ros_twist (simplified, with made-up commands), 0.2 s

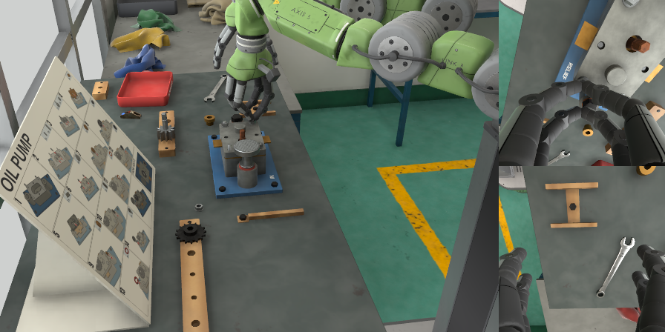R 444 -433 111, 0 0 -100, 100 1 0, 126, tips 18 -74 147, 18 74 146, -18 74 147, -18 -75 147. L 468 -178 92, 4 -9 -100, 90 43 0, 0, tips 18 6 145, 18 -7 146, -18 -6 145, -18 5 146. Base. Camera 584 834 606, -10 -84 -54, -99 12 -2

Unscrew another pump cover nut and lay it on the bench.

right_twist: {linear: {x: 0.000, y: 0.000, z: 0.000}, angular: {x: 0.00, y: 0.00, z: 0.00}}
right_gripper: {position: 0.126}
right_thumb: {thumb_x: 0.000, thumb_y: 0.000, thumb_z: 0.000}
right_index: {index_x: 0.000, index_y: 0.000, index_z: 0.000}
right_middle: {middle_x: 0.000, middle_y: 0.000, middle_z: 0.000}
right_ring: {ring_x: 0.000, ring_y: 0.000, ring_z: 0.000}
left_twist: {linear: {x: 0.026, y: 0.024, z: 0.000}, angular: {x: -0.01, y: 0.00, z: 2.18}}
left_gripper: {position: 0.000}
left_thumb: {thumb_x: 0.000, thumb_y: -0.009, thumb_z: -0.006}
left_index: {index_x: 0.000, index_y: 0.013, index_z: -0.010}
left_middle: {middle_x: 0.000, middle_y: 0.011, middle_z: -0.011}
left_ring: {ring_x: 0.000, ring_y: -0.015, ring_z: -0.010}
cmd_vel: {linear: {x: 0.000, y: 0.000}, angular: {z: 0.00}}
